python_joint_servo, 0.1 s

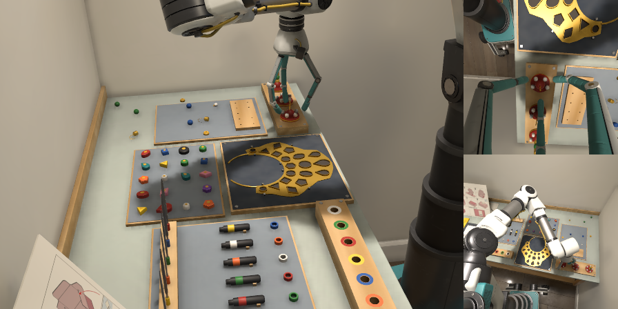R joints -47 69 -104 135 119 82 60, -338 -277 60, 0 0 -100, -58 -81 0, 61, tips 0 -37 199, 32 18 200, -32 18 200. Torso joints 433. Base. Camera 787 -716 658, -83 21 -53, 27 96 -4
arm.servo_j([-0.818, 1.207, -1.824, 2.348, 2.073, 1.439, 1.050])
arm.gripper.move(0.061)
arm.move_thumb(0.000, -0.037, 0.199)
arm.move_index(0.032, 0.018, 0.200)
arm.move_middle(-0.032, 0.018, 0.200)
torso.move(0.433)
base.move(0.000, 0.000, 0.000)

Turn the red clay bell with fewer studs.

arm.servo_j([-0.810, 1.202, -1.817, 2.339, 2.086, 1.430, 1.051])
arm.move_index(0.033, 0.019, 0.200)
